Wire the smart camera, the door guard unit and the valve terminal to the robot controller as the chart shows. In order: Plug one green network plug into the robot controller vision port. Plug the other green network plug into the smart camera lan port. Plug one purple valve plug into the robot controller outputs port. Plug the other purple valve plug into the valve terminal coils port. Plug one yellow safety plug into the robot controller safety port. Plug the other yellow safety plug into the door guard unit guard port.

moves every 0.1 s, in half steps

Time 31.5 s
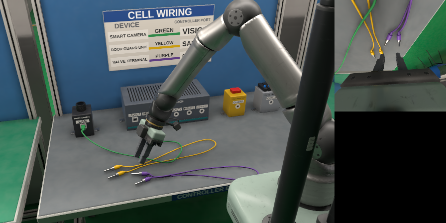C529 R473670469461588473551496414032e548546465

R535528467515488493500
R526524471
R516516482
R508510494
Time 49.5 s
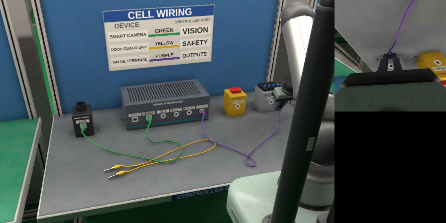C529 R623674570490590541403500477014e596555493

R494500533
R491500533
R492500532
R492500532
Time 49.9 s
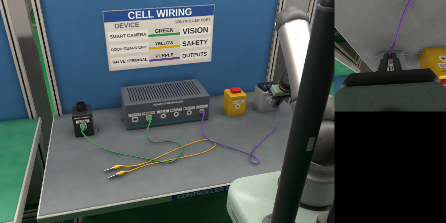C529 R621674576490591541403500476014e593559496

R491498533
R491500533
R490500536
R491500533
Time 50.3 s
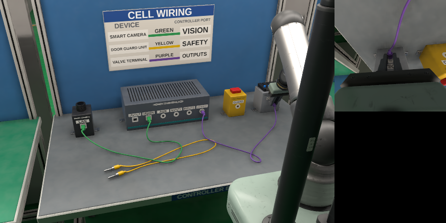C529 R621674580490591539403499477015e591562498

hold
R496500514504500499500
hold
hold
